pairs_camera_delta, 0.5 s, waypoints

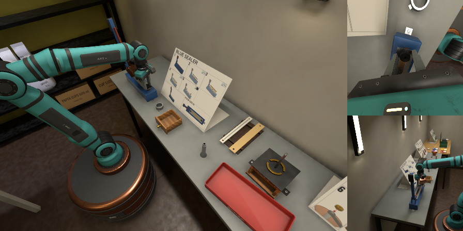R -163 -187 1025, 9 67 73, -45 68 -57, 36. Base. Camera 710, -9 -67 -74

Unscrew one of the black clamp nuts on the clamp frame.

position x=+0 y=+0 z=+0 rotation rx=+6.5 ry=+48.7 rz=+53.3 | base forward=+0 left=+0 turn_left=+0.0
